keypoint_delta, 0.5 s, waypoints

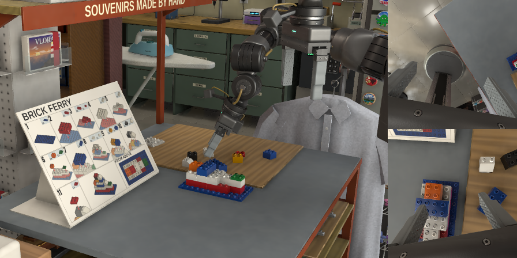R 66 534 1540, -44 90 6, 14 0 99, 83. L 216 241 1077, 0 100 0, -31 0 95, 110. Base. Camera 639, 1 30 95, 100 -3 0

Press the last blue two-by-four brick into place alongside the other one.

R478505569631524480525523467 L500500500 B500500500
